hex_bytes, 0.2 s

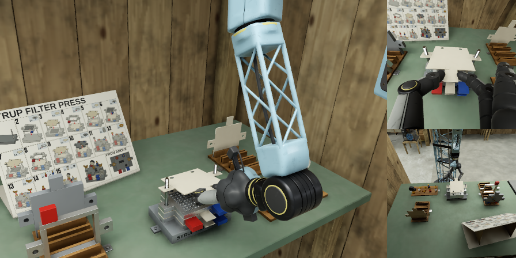R 72 483 711, -46 50 73, 84 -1 54, 25, tips 0 -26 175, 30 108 170, 0 22 177, -30 98 176. Base. Camera 1481, 2 40 91, 100 -6 0

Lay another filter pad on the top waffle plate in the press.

7247F3885800800800EE7800800800800800800800800800800800800800800800
